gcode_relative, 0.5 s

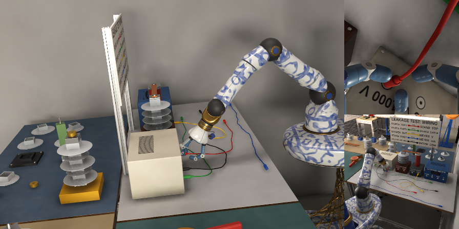R 663 222 45, 56 9 -82, -28 96 -9, 29, tips 0 -22 132, 19 11 133, -20 11 133. Base. Camera 457 1716 787, 15 -93 -34, -99 -13 -9

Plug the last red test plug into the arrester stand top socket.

G91 G1 X-28.5 Y-4.7 Z42.3 A0.0 B0.0 C0.0 S29.1
M100 (middle) 6.8 -1.2 -2.2
